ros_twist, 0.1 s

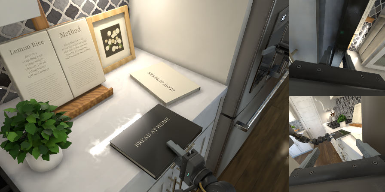R 406 -217 174, 32 94 -7, 95 -32 -5, 110. L 524 336 10, 98 -20 0, 0 0 100, 32. Camera 257 795 637, 51 -60 -61, -75 -66 2

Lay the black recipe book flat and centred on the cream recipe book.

right_twist: {linear: {x: 0.000, y: 0.000, z: 0.000}, angular: {x: 0.00, y: 0.00, z: 0.00}}
right_gripper: {position: 0.110}
left_twist: {linear: {x: 0.000, y: 0.000, z: 0.000}, angular: {x: 0.00, y: 0.00, z: 0.00}}
left_gripper: {position: 0.000}
